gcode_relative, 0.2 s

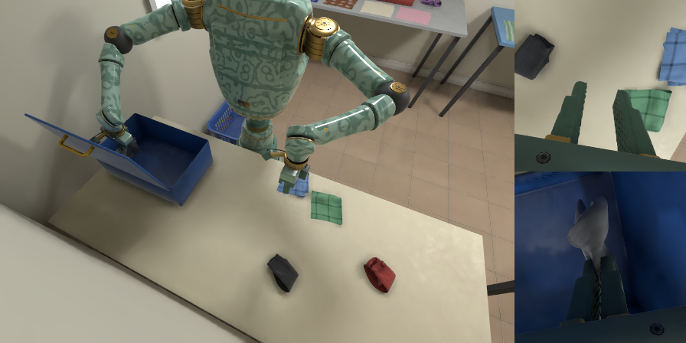R 496 -429 154, 1 -31 -95, 0 -95 31, 4. L 451 318 293, 8 0 -100, -100 0 -8, 27. Base. Camera 855 385 960, -51 -23 -83, -42 91 1

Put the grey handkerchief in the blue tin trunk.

T1 G91 G1 X0.4 Y0.2 Z-8.2 A0.0 B0.0 C0.0 S3.8
